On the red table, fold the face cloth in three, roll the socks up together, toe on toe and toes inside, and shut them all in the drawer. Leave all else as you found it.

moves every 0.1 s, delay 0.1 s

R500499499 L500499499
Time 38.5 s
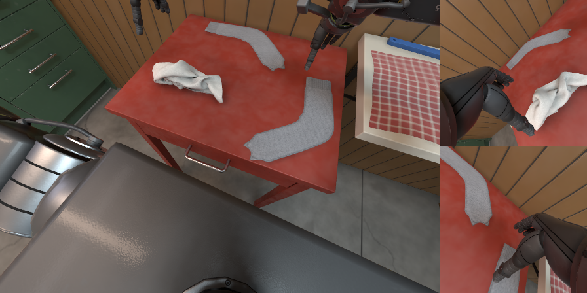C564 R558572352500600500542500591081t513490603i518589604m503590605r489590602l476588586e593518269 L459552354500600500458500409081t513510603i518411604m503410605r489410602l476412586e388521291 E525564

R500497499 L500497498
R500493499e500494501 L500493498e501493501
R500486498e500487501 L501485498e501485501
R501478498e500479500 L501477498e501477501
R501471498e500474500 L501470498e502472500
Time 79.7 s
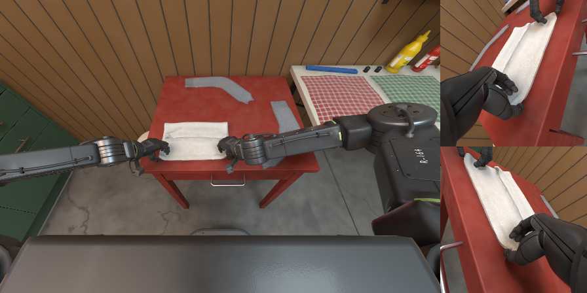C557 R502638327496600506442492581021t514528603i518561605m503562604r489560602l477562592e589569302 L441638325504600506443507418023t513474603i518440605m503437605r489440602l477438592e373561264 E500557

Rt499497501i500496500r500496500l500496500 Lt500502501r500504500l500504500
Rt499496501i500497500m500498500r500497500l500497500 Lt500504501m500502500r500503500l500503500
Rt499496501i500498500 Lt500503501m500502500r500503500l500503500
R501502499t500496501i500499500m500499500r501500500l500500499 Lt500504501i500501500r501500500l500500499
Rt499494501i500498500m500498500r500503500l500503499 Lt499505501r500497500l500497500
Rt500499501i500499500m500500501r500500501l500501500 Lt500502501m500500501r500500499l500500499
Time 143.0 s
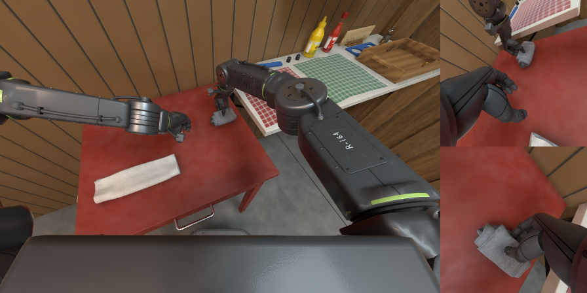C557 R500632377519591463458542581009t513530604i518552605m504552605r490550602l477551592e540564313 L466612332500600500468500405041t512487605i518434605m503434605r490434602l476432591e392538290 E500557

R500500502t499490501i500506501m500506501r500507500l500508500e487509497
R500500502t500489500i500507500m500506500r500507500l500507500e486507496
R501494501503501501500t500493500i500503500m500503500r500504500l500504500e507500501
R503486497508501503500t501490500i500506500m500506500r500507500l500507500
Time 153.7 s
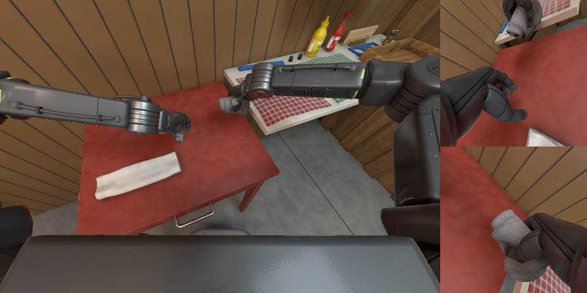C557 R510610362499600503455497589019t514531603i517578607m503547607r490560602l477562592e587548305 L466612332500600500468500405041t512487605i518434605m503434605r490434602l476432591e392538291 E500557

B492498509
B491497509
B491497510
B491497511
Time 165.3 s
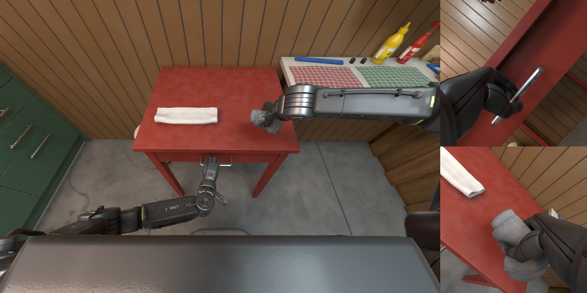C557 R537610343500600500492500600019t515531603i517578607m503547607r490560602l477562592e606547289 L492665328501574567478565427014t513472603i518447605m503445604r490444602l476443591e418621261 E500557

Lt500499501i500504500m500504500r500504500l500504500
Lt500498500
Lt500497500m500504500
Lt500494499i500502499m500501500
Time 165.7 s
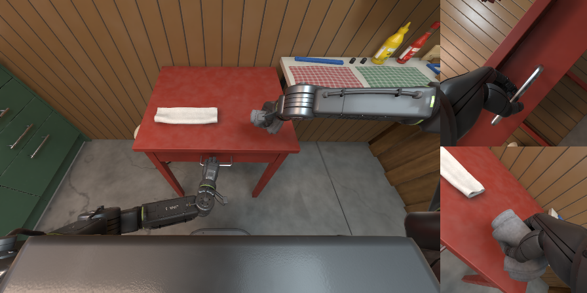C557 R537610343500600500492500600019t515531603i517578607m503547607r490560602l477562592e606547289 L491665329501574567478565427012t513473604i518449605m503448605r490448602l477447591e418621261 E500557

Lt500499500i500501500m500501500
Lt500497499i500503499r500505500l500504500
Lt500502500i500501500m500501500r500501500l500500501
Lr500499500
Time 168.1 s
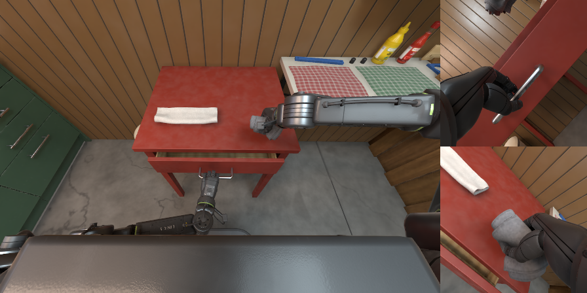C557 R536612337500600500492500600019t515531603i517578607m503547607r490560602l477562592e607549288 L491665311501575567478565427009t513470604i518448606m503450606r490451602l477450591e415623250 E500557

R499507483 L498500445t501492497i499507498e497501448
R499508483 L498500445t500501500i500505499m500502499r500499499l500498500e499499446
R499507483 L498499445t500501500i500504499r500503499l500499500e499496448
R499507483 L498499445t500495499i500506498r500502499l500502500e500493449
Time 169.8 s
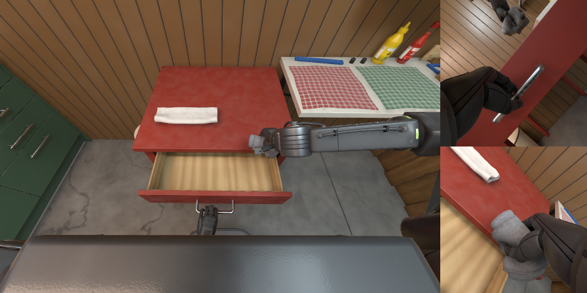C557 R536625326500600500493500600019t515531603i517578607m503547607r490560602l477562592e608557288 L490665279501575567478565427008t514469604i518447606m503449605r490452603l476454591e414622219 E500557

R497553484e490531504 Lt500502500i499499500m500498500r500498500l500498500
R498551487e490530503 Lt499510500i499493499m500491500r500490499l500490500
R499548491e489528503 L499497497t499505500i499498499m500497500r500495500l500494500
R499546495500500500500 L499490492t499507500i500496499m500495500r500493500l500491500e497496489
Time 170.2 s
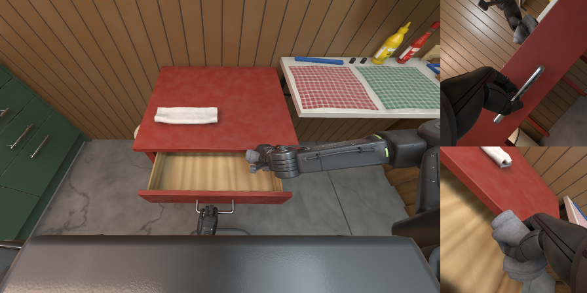C557 R535642321500600500492500600019t515531603i517578607m503547607r490560602l477562592e605567289 L490664278501575567478565427014t513472604i517445606m503446605r489448602l476450591e414622219 E500557

R499545497 L497480487499501500500t500503500i500499500m500499500r500498500e494491480
R500544498 L492466492497502501500t500507500i500494500m501493500r500493500l500491500e485486480
R500543499 L484455502494503502500t500503500i500499500m501498500r500498500l501497500
R500543499 L478449516491504503500t500506500i500495500m500495500r500494500l501494500
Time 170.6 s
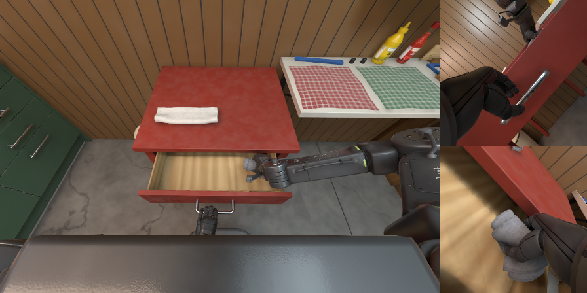C557 R535657320500600500492500600019t515531603i517578607m503547607r490560602l477562592e602575291 L489659276501575566478564427025t513479605i517441606m503441605r489442602l476440591e412619214 E500557

R500541499 L474448528490505504500t500502500i500499500m500499500r500498500l500498500
R500530499 L473455541491506504500t500505500i500496500m500496500r500495500l500495500
L474462552492507505500t500502500i500499500m500499500r500498500l500498500e471492539
L475469559493508505500t500504500i500496500m500496500r500496500l500496500e472492551
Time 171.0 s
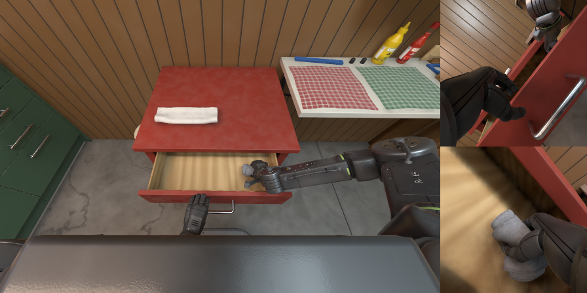C557 R535670320500600500492500600019t515531603i517578607m503547607r490560602l477562592e598582290 L482644283501582557472555421034t513484605i517437606m503437605r489437602l477435592e403614216 E500557

L475472563494509505500t500502500i500498500m500498500r500499500l500499500e473489559
Rt499504498i500495500m501497497 L475474564494509505500t500504500i500497500m500497500r500497500l500497500e473484562
R500499499t498493501i500492500m501508499r500502500l500502500 L477475561494508504500m500498500e475480559
Rt498485501i501489498m501513499r500505500l500504500 L483480545496506503500t500502500
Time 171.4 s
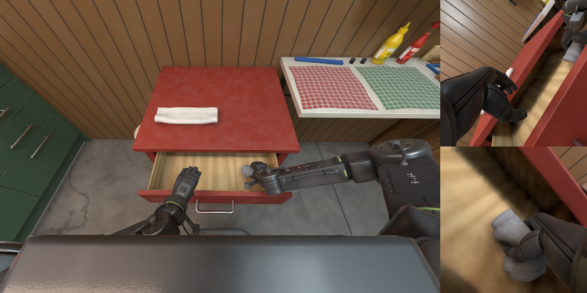C557 R535672320500600500492500600018t515531603i517576608m503548606r490560602l477562592e598583290 L474636302501586550462547420041t512487605i517434606m503434605r489434602l477432592e394611233 E500557

R500498499t498484501m500513499
Rt499487500i500493497m500512499
Rt500495500i500497499m500506500
Rt500499500i500499500m500502500
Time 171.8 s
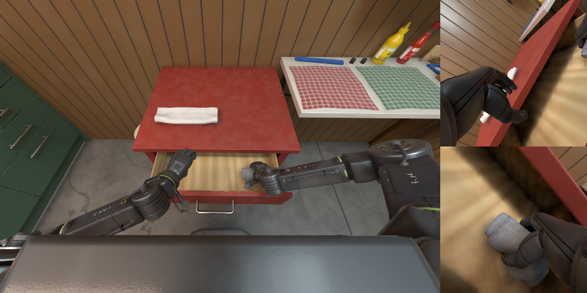C557 R535671320500600500492500600036t513515604i518564605m503562605r489564602l477566592e598583290 L470631313501588547456543421044t512489605i517433606m503433605r489432602l477430592e390607243 E500557

Rt500498501i500504501m500503501r500503500l500504500
Rt500497500i500505500m500504500r500504500l500505500
hold
Ri500502500
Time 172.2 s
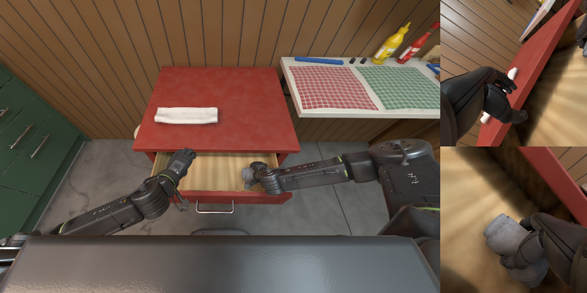C557 R535671320500600500492500600042t513512605i518566605m503567605r489567602l477569592e598583290 L470631314501588547456543421044t512489605i517433606m503433605r489432602l477430592e390607244 E500557

Rt500498500i500502500m500502500r500502500l500502500
Rt500495500i500505500m500505500r500505500l501502500
R500499500
hold
Rl500501500
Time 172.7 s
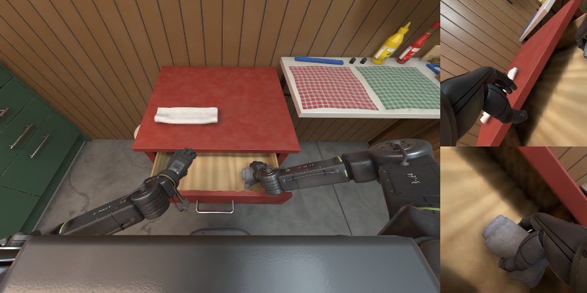C557 R535671320500600500492500600053t512507604i518572605m503572605r489572602l477572592e598583290 L470631313501588547456543421044t512489605i517433606m503433605r489432602l477430592e390607244 E500557

R500499499
hold
Rl500501500
Rl500502500
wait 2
R500498499 L498500502500501500500
R500488499t500498500i500502500m500502500r500503500l500502499e502492503 L487499517498506502500
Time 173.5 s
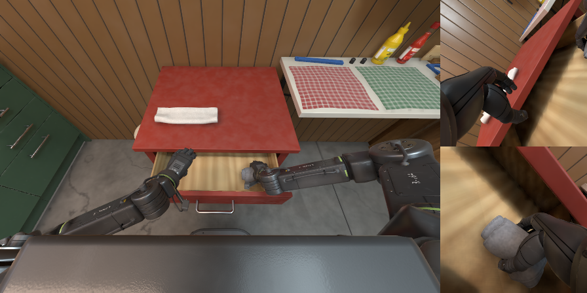C557 R535671320500600500492500600055t512506604i518573605m503573605r489573602l477575592e598583290 L470631313501588547456543421044t512489605i517433606m503433605r489432602l477430592e390607244 E500557

R499477499e505486503 L475498534496512503500
R499469500t500495500i500504500m500504500r500505500l500504499e508482502 L464497548494517504500
R500465500t500498500i500502500m500502500r500501500l499503499e510480500 L459495554494519503500
R500458500t500498500i500502500r500501500l499503499e511476500 L457493557493519503500
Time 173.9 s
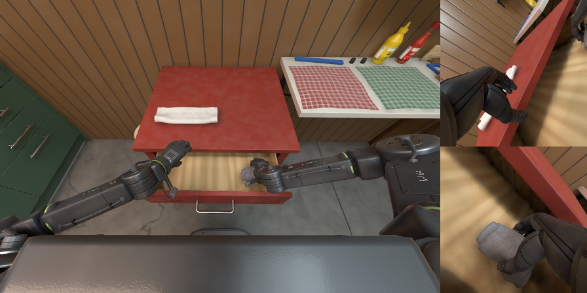C557 R535664320500600500492500600061t512502604i518576605m503576605r489577602l477577591e600580290 L463632324504590543444537426044t512489605i517433605m503433605r489432602l477430592e383598250 E500557

R500450501t500502500i500499500r500497500l500498501e512472499 L457492557494519503500
R500445502i500498500m500498500r500498500l500499501e513470498 L457491557494519503500
R500442503t500503500e511468498 L457491556495518502500
R499441505t500504500i500498500m500499500r500498500l500498501 L457491557495517502500e504473534
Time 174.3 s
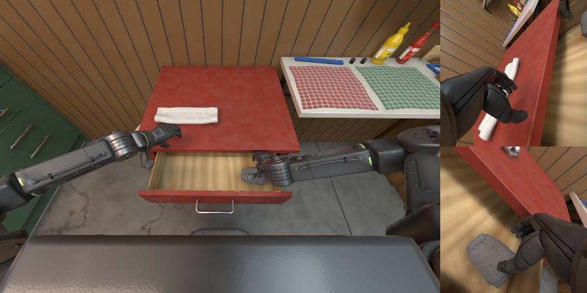C557 R535649320500600500492500600058t513503604i518575605m503573605r489575602l477576591e603572290 L450631341508594533427529437044t512489605i517433605m503433605r489432602l477430592e377581261 E500557

R499441507500499500500t500502500m500499500 L457491558495517502500e512493532
R495448510501496500500t500503500i500498500m500499500r500497500l500499500 L459491557495518502500e520506536
R491457515501492500500t500501500i500499500r500499500 L461491556495520502500
R484471522502486500500t500504500i500498500m500499500r500498500l500499500 L462491556495521502500
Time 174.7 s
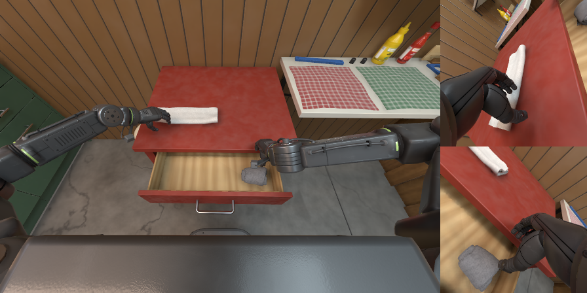C557 R534632323500600501490499600054t513507604i518573605m503572605r489573602l477574592e607562289 L436629359510596525416522450044t512489605i517433605m503432605r489432602l477430592e379576271 E500557

R478483529503481500500t500501500 L462492556495521502500
R474492535504478500500i500498500r500499500 L472494543496517502500
R472497538505477500500m500499500r500499500 L484496524
R471499538505476501500i500498500m500499500l500499500e479494519
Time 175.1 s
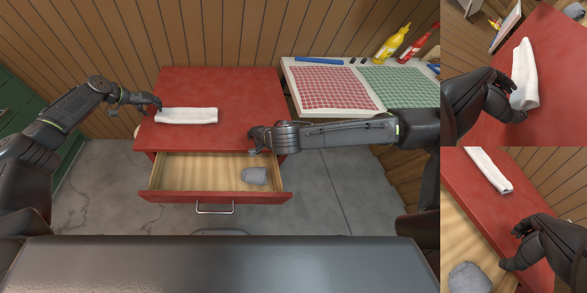C557 R527626332500600504471497596051t513508604i518571605m503572605r489572602l477573592e604557291 L425628375513598517407518468044t512489605i517433606m503432605r489432602l477430592e392578287 E500557

R470499537506476501500t500501500r500499500e477492520
R470500538506475501500m500499500r500499500
R470500539506475501500i500499500m500499500r500499500 L500499499
R470501539505475501500m500498500l500499500
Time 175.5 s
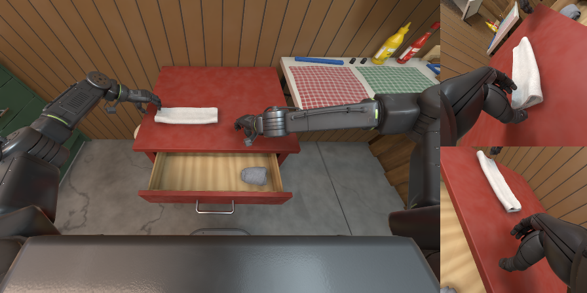C557 R517626344498600508447492584049t513509604i518570605m503571605r489570602l477572592e598554298 L424627376512598517406517470044t512489605i517433605m503432605r489432602l477430592e396578291 E500557

R470501539505476501500t500501500i500499500m500499500r500499500
R470501539505476501500t500504500i500498500l500499500
R470501538505476501500t500501500i500499500m500499500r500499500e445470524
R473500536505477501500e431461523
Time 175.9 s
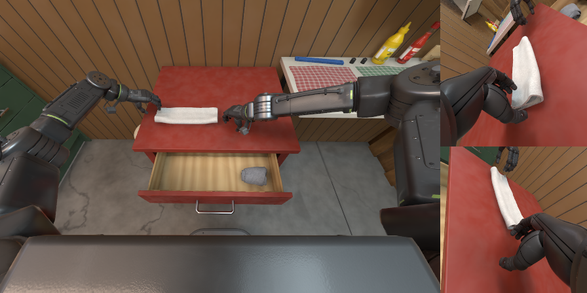C557 R508627357495599511426489567046t513511604i518568605m503569605r489570602l477571592e587550305 L424627376512598517406517470044t512489605i517433605m503432605r489432602l477430592e396578291 E500557

R477498534506481501500r500499500l500499500e426460518
R480494533507484502500e435475513
R480495531506483501500t500501500i500499500m500499500r500499500e448496510
R478498531504480500500e458516508
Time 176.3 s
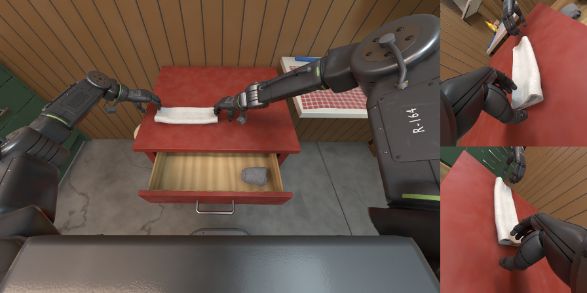C557 R500627368490598516414483549046t513510604i518568605m503569605r489569602l477570592e566539311 L424627376512598517406517470044t512489605i517433605m503432605r489432602l477430592e396578291 E500557

R481501526503482499500
R488502517502488499500
hold
hold
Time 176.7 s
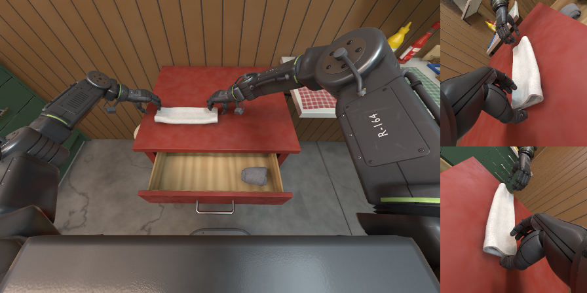C557 R494627376488598517407483532044t513511604i518567605m503568605r489568602l477570592e555543313 L424627376512598517406517470044t512489605i517433605m503432605r489432602l477430592e396578291 E500557

hold
hold
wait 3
R502499498 L502498498
L503498498
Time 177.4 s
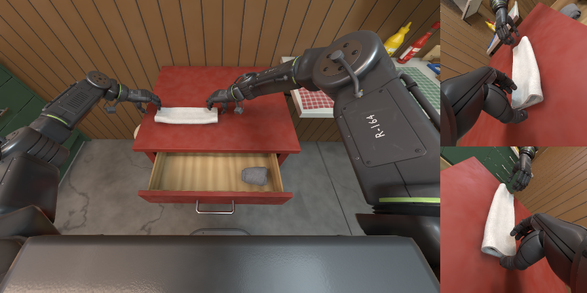C557 R493627376487598517407483531044t513511604i518567605m503568605r489568602l477570592e554544313 L424627376512598517406517470044t512489605i517433605m503432605r489432602l477430592e396578291 E500557

hold
hold
hold
R499508499 L503509500
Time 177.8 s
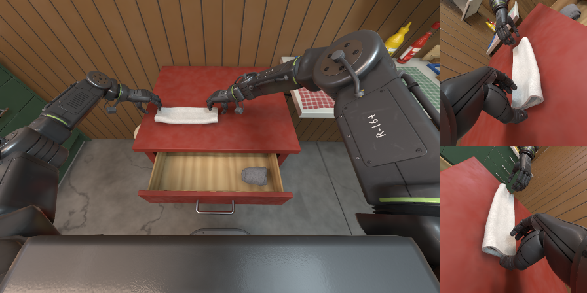C557 R494627376487598517407482531044t513511604i518567605m503568605r489568602l477570592e554544313 L424627376512598517406517470044t512489605i517433606m503432605r489432602l477430592e396578291 E500557

R497518500e497521501 L505518500
R496526500500499500500e496532503 L507526501
R496527500t500502500i500498500m500497500r500497500l500498500e496533502 L507527501t500497500i500502500m500502500r500502500l500502500e513508506
R496520500t500504500m500499500l500497500e496526501 L507520501t500495500i500503500m500501500e513508507
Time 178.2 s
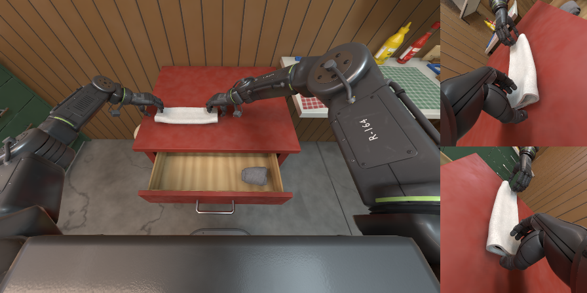C557 R493633376487598517406483531044t513511604i518567605m503568605r490568602l477570592e554548314 L426633377512598517406517470044t512489605i517433606m503433605r489432602l477430592e398580292 E500557

R497511500t500502500i500498500m500498500r500498500l500499500e496517500 L506511500501500500500t500498500m500502500r500502500l500502500e509505505
R497504500t500501500r500495500l500495500e497510499 L505504500t500498500r500506500l500506500
R497502500t500506500i500497500m500497500r500494500l500494500e497508499 L504502499t501493499i500504499m500503499r500507500l500507500
R497503500t501511498i500494499m500496499e497507499 L504502500t501487498i500506499m500504499
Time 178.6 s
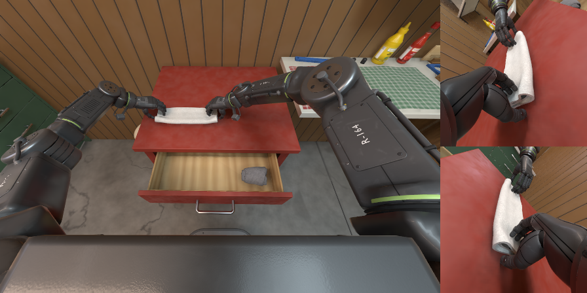C557 R491636377487598517406483530039t512513604i518565605m503565605r490563602l477565592e553555314 L427636377513598517406517470038t512486605i517436605m503435605r489437602l477436592e400581293 E500557

R497503500r500497500l500497500e497506499 L504502500t501489498r500503500l500503500
R497502500t501512498i500493499m500496499r500497500l500497500e498508500 L504501500t501490498i500507499m500504500r500503500l500503500
R498501500t501509498i500493499m500496499r500497500l500497500e497506500 L504501500t501491498i500507499m500504500r500503500l500503500
R498502500t501508499i500493500m500496500r500497500l500497500e498507499 L504501500i500507499m500504500r500503500l500503500
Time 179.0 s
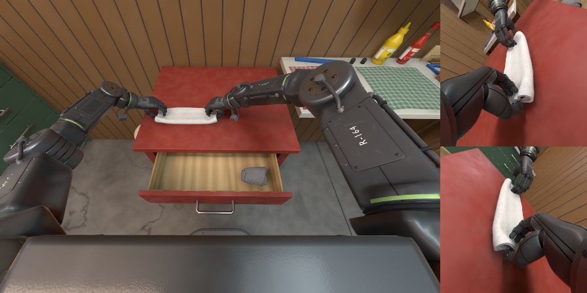C557 R490637377487598517406482530021t513526602i518559604m503560604r490558602l477560592e552556314 L428637378513598518406518470020t513473602i517441604m503440604r489442602l477441592e401582294 E500557

R498502500t500505499i500493499m500496500r500497500l500497500e497507500 L504502500t500495499i500507499m500504500r500503500l500503500
R498502500t500504499m500496500r500497500l500496500e497507500 L504502500t500496499i500506499m500504500r500503500l500503500
R498502500t500504499i500493499m500496500r500497500l500496500e497507500 L504502500i500506499r500503500l500503500
R497502500t501504499r500497500e498507499 L504502500t501496499i500506499m500503500r500503500l500503500
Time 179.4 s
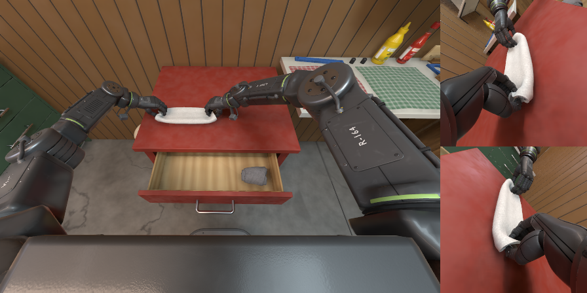C557 R489637378487598517406482530012t513531602i518556604m503556604r490554602l477556592e552557314 L429637378513598518406518470011t513468601i517446604m503444604r489446602l477444592e401582294 E500557

R498503500t501505499m500497500l500498500 Lt501495499m500503500
Rt501505499i499494499m500497500r500498500l500498500 L503503500i500505499r500502500l500502500
Rt501505499r500498500l500498500 Lt501494499i500505499m500502500
R500503499t501506499m500497500r500498500l500498500 Lm500502500r500502500l500502500
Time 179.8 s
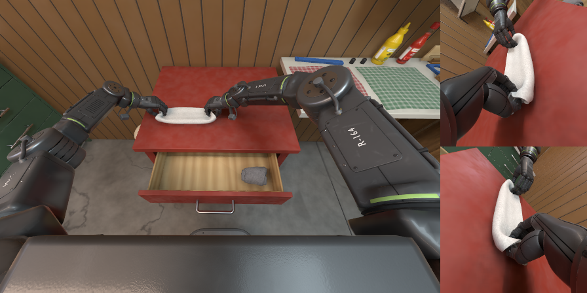C557 R488637378487598517406482530008t512532602i517552604m503553604r490551602l477553592e552558314 L430637379513598518406518470008t513468602i517448604m503447604r490449602l476447592e402582295 E500557

Ri500494499r500498500l500498500 Lt501493498i500506499m500502500
Rt502507498m500497499r500498500l500498500 L501503499499500500500m500502500r500502500l500502500
Ri500493499m500497499r500498500l500498500 Lt501492498i500506499
Ri500493498m500496499r500498500 Lt501492497m500503499
Rt502508497r500498500l500499500 Lt501491497i500507498r500502500l501501500
Rr500498500l500499500
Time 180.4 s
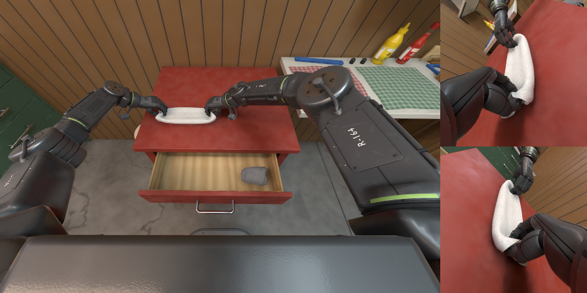C557 R488637378487598517406482530006t512533602i518551605m503551605r489548602l476549592e552559315 L430637379513598517406518470006t512468602i517449605m503449604r489452603l477450592e402582295 E500557

Ll500501500
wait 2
R501489496 L500488496
R501475492e512478501 L501475492
R503467484499500499500 L503466484
R507465473i499493498l500499500 L507465473499501501500m500503500l500501500
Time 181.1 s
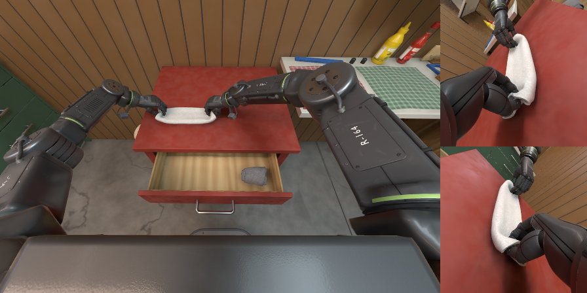C557 R488635377487598517406483530006t512533602i518551605m503551605r489547602l476549592e553556314 L430635377513598517406518470004t512466602i518450604m503449604r489452603l477451592e400581293 E500557

R512474458498500499500 L512474458498501501500r500501500
R518485446496500499500r500499500 L517485446497501501500i500506498
R522494437495500499500t502509497i500493498m500497499 L521494437495501501500t502492497r500501500
R524498433495500499500 L523498432495501501500
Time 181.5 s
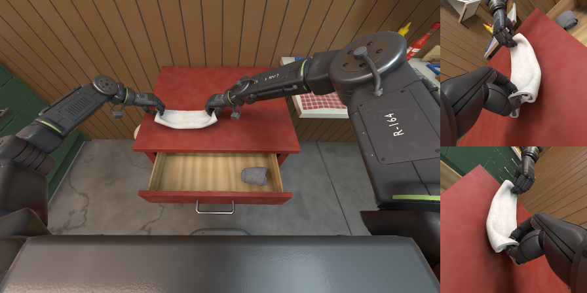C557 R491626367488598516406484531005t512533602i517551605m503551605r489547602l476548592e562543312 L433626367512598516406516470004t512466602i518451604m503450605r489453603l476452592e389577284 E500557

R524500430494499499500 L524500430494501501500e472488463
R524500429494499498500m501496499r500499499 L524500429494501501500r500501500l500501500e475486465
R524501429494499498500 L524501429494501500500e479485468
R524502430494499498500r500499500 L523501430494501500500i499506498
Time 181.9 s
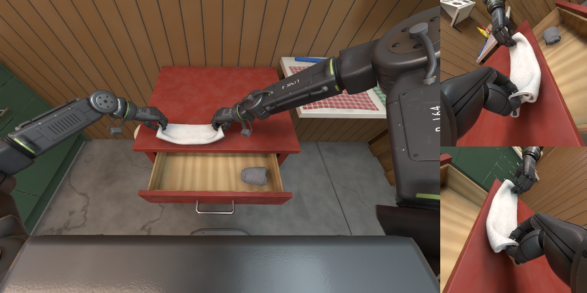C557 R498625346489599511406486532005t512533603i518551605m503550605r489547602l476548592e573535308 L440626346510599511406513470003t512466602i518451604m503450605r489453603l476452592e379574272 E500557

R523505433495499498500i500492498 L522505434495502501500
R521511439495500498500l501499500 L521511439495502502500
R517523451495500497500r500498500 L517523450495501502500m501503499
R513536463495500496500t501511497 L513536463496501503500
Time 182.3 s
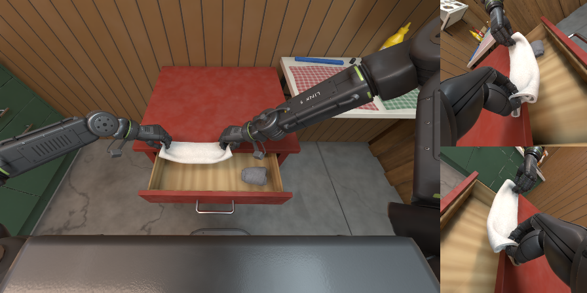C557 R505627325491599506406490532005t513532603i518550605m504550605r489547603l477547592e580531305 L446627326508599506405510470003t512466602i517451604m503450605r489454603l476453592e374570263 E500557

R508551477496500495500 L508550477497500504500
R504561486497500495500i499492497m500496499l500499500 L505561487497500505500
R501565493498500495500t501511496r500498499 L503565493498500505500t502491497
R501564496499500496500i499491497m500495498 L502563496498500504500
